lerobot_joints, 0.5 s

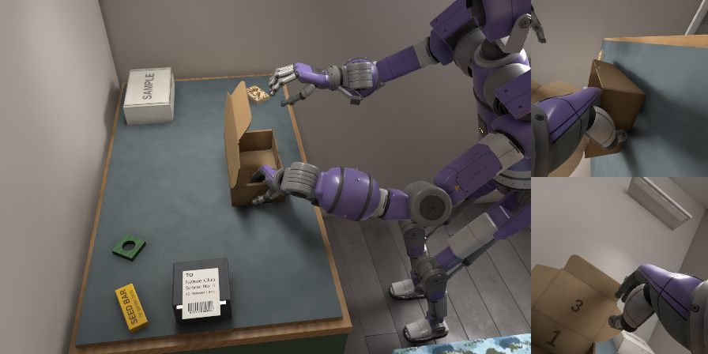R joints 72 26 -46 121 -17 -73 54, 612 -68 1100, 79 1 -61, 61 1 79, 34, tips 15 22 124, 21 71 126, 4 71 125, -13 72 122. L joints 80 19 -30 62 70 -65 -95, 697 105 901, 61 -5 -79, 8 100 -1, 3, tips 16 -35 123, 20 -53 125, 5 -53 125, -13 -52 122. Torso joints 417. Base. Camera 772 963 1796, -9 -72 -69, -99 12 0
{"right_j1.pos": 71.8, "right_j2.pos": 25.7, "right_j3.pos": -45.8, "right_j4.pos": 120.9, "right_j5.pos": -17.0, "right_j6.pos": -73.0, "right_j7.pos": 53.9, "right_grip.pos": 35, "right_thumb_x.pos": 14.6, "right_thumb_y.pos": 22.3, "right_thumb_z.pos": 124.2, "right_index_x.pos": 21.2, "right_index_y.pos": 71.4, "right_index_z.pos": 125.7, "right_middle_x.pos": 4.2, "right_middle_y.pos": 71.2, "right_middle_z.pos": 125.4, "right_ring_x.pos": -12.6, "right_ring_y.pos": 71.9, "right_ring_z.pos": 121.5, "left_j1.pos": 79.7, "left_j2.pos": 18.9, "left_j3.pos": -30.2, "left_j4.pos": 61.6, "left_j5.pos": 69.5, "left_j6.pos": -64.9, "left_j7.pos": -95.3, "left_grip.pos": 3, "left_thumb_x.pos": 15.6, "left_thumb_y.pos": -35.3, "left_thumb_z.pos": 123.1, "left_index_x.pos": 20.2, "left_index_y.pos": -53.1, "left_index_z.pos": 125.3, "left_middle_x.pos": 4.9, "left_middle_y.pos": -52.9, "left_middle_z.pos": 124.9, "left_ring_x.pos": -12.9, "left_ring_y.pos": -52.0, "left_ring_z.pos": 121.9, "t1.pos": 417.3, "forward.pos": 0.0, "left.pos": 0.0, "turn_left.pos": 0.0}

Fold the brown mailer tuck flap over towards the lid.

{"right_j1.pos": 104.5, "right_j2.pos": 12.1, "right_j3.pos": -40.3, "right_j4.pos": 87.5, "right_j5.pos": 23.0, "right_j6.pos": -94.4, "right_j7.pos": 37.3, "right_grip.pos": 35, "right_thumb_x.pos": 14.8, "right_thumb_y.pos": 22.6, "right_thumb_z.pos": 124.9, "right_index_x.pos": 21.1, "right_index_y.pos": 71.5, "right_index_z.pos": 125.7, "right_middle_x.pos": 4.3, "right_middle_y.pos": 71.3, "right_middle_z.pos": 125.3, "right_ring_x.pos": -12.6, "right_ring_y.pos": 72.0, "right_ring_z.pos": 121.5, "left_j1.pos": 79.5, "left_j2.pos": 18.8, "left_j3.pos": -30.4, "left_j4.pos": 60.9, "left_j5.pos": 69.4, "left_j6.pos": -64.5, "left_j7.pos": -96.2, "left_grip.pos": 0, "left_thumb_x.pos": 13.8, "left_thumb_y.pos": -72.4, "left_thumb_z.pos": 102.2, "left_index_x.pos": 19.1, "left_index_y.pos": -28.1, "left_index_z.pos": 111.5, "left_middle_x.pos": 5.0, "left_middle_y.pos": -43.5, "left_middle_z.pos": 119.8, "left_ring_x.pos": -11.9, "left_ring_y.pos": -48.4, "left_ring_z.pos": 120.3, "t1.pos": 416.1, "forward.pos": 0.0, "left.pos": 0.1, "turn_left.pos": 0.0}
